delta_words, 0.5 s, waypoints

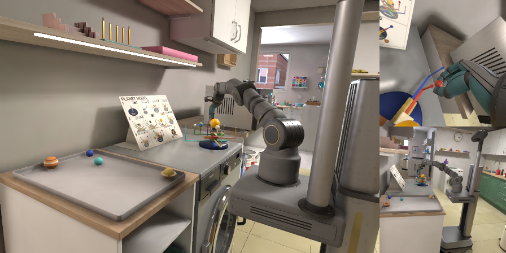R 145 206 1383, 0 100 0, -13 0 99, 13, tips 13 25 104, 18 52 105, 3 49 105. Base. Camera 348, 1 18 98, 100 -5 0

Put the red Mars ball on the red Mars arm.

R left 3 down 3 near 1 tipleft 1 close 13t501506499i500495499m500499500 B500500500
